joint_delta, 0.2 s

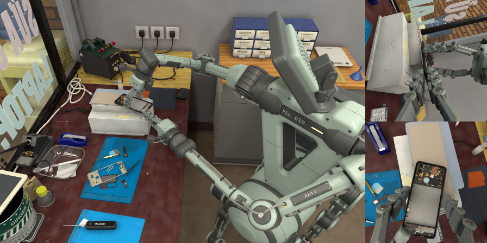R joints -41 61 67 123 -123 111 66, 316 -609 157, 14 -38 -91, -94 -35 0, 69. L joints 50 -22 -89 71 53 -3 87, 317 -521 138, -4 -100 -1, 0 -1 100, 6. Torso joints 254. Camera 790 231 910, -49 -55 -68, -75 66 0

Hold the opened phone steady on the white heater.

R500499499500499499500511 L501500499500499503498494
